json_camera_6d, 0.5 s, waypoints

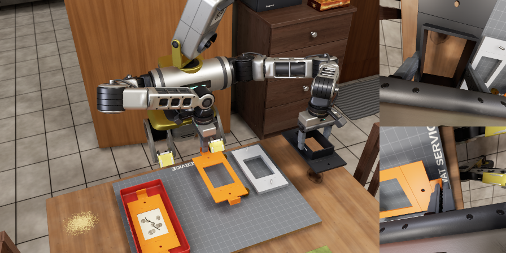R 51 74 1388, 4 80 60, -33 -56 76, 3. L 403 51 1298, 5 79 60, -95 23 -23, 79. Base. Camera 968, -5 -80 -60
{"right": {"position": [0.051, 0.074, 1.388], "rotation": [-0.942, 0.233, -0.241, -0.332, -0.556, 0.762], "gripper": 0.003}, "left": {"position": [0.403, 0.051, 1.298], "rotation": [0.323, 0.561, -0.762, -0.945, 0.232, -0.230], "gripper": 0.079}, "base": [0.000, 0.000, 0.000]}

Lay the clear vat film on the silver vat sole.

{"right": {"position": [0.161, 0.038, 1.425], "rotation": [-0.942, 0.236, -0.238, -0.332, -0.554, 0.764], "gripper": 0.000}, "left": {"position": [0.403, 0.051, 1.298], "rotation": [0.323, 0.560, -0.763, -0.945, 0.231, -0.230], "gripper": 0.069}, "base": [0.000, 0.000, 0.000]}
